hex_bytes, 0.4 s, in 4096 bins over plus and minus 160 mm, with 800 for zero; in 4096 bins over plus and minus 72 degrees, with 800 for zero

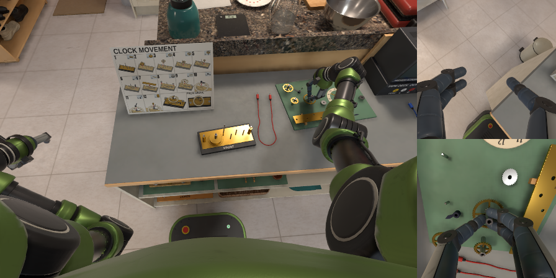R 494 767 614, 1 100 0, 41 0 -91, 0, tips 0 -9 145, 12 8 147, -12 7 147. L -560 587 252, -41 84 36, 66 0 75, 67, tips 0 43 145, 12 -41 147, -12 -41 147. Base. Camera 822, 0 90 44, 100 0 0

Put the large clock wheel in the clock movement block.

7FA80775A800800800FFF800815804800800800800800800800800800800800800791800800800800800800800800800800800800
